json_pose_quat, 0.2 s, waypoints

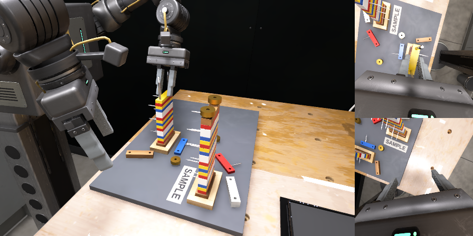R 424 -347 218, 26 13 -96, 44 -90 0, 89. L 445 -41 193, -5 -36 -93, -99 14 0, 22. Base. Camera 612 -628 436, -19 86 -48, 98 21 -1
{"right": {"position": [0.424, -0.347, 0.218], "rotation": [0.034, -0.964, -0.221, -0.145], "gripper": 0.089}, "left": {"position": [0.445, -0.041, 0.193], "rotation": [0.143, 0.643, -0.743, 0.122], "gripper": 0.022}, "base": [0.000, 0.000, 0.000]}

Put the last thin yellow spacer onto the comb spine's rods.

{"right": {"position": [0.426, -0.322, 0.214], "rotation": [0.037, -0.963, -0.223, -0.145]}, "left": {"position": [0.446, -0.041, 0.199], "gripper": 0.029}, "base": [0.000, 0.000, 0.001]}
